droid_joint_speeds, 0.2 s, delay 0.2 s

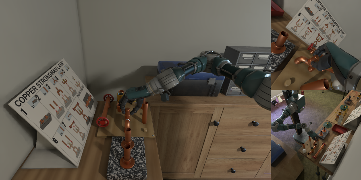R joints 101 83 -104 120 43 -53 58, 548 -336 908, 29 -10 -95, 95 -6 30, 19, tips 16 29 125, 22 64 126, 4 63 126, -10 40 66, -22 39 60. Torso joints 574. Base. Camera 592 259 1327, -11 -88 -46, -99 11 3

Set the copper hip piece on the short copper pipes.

[0.00, 0.00, 0.00, 0.00, 0.00, 0.00, 0.00, 0.98, -0.001, 0.019, -0.006, -0.002, -0.036, -0.010, 0.000, -0.005, -0.001, 0.000, 0.000, 0.000, 0.000, 0.000, 0.000, 0.000, 0.000, 0.000, 0.00]
